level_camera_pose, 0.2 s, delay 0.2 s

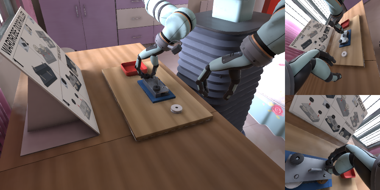R 15 332 626, -1 100 0, -98 0 21, 19, tips 13 23 104, 20 55 105, 5 55 106. L 174 262 399, 0 100 0, 92 0 -40, 33, tips 12 -17 105, 20 -62 105, 5 -62 105. Base. Camera 392, 0 55 83, 100 0 0
R504583407499600500402500521019t500500500i500500500m500500500 L543565350500600500592500460033t500500500i500500500m500500500 B500500500

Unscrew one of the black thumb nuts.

R504583407500600500404499471002t501513497i499494498m500492498 L544565350500600500592500460033
